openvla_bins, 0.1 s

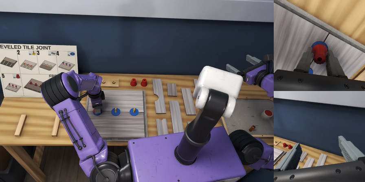R 447 -122 972, -35 -53 77, 90 -41 13, 94. L -213 90 1177, -6 62 78, -32 -75 58, 37. Base. Camera 1048, 6 -62 -78

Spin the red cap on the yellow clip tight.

128 128 128 128 128 128 255 128 129 128 130 103 97 102 128 128 128
